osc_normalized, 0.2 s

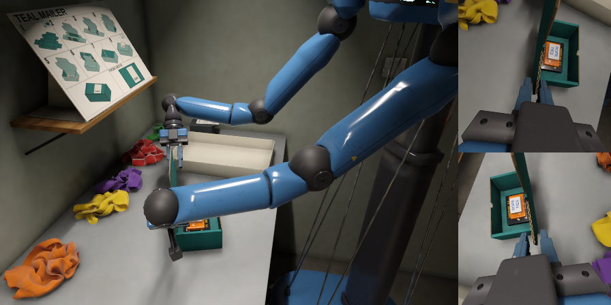R 594 -272 969, 11 66 -74, 98 -18 -2, 23. L 647 19 971, -13 -66 -74, -98 18 1, 15. Base. Camera 703 695 1548, -26 -84 -48, -96 29 1

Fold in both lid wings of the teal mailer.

[-0.003, 0.001, 0.000, 0.000, 0.000, 0.000, 0.66, 0.000, 0.001, -0.003, 0.001, 0.003, -0.002, 0.75, 0.000, 0.000, 0.000]
